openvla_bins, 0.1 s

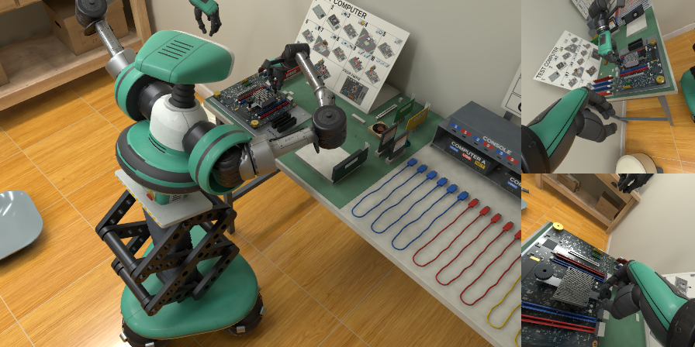R 51 -315 1702, 0 67 74, -49 -64 59, 7, tips 9 31 123, 17 61 125, 7 45 63, -10 43 56, -22 42 51. L -192 -524 1750, 1 67 74, -94 -24 24, 13, tips 15 -33 125, 24 -61 126, 7 -61 126, -10 -41 66, -21 -39 59. Base. Camera 1964, -1 -67 -74

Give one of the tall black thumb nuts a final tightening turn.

129 128 128 128 134 132 0 129 129 127 128 128 128 128 128 128 128 128 128 128 128 128 128 128 128 128 128 128 36 128 128 128 128 128 128 128 128 128 128 128 128 128 128 128 128 128 128
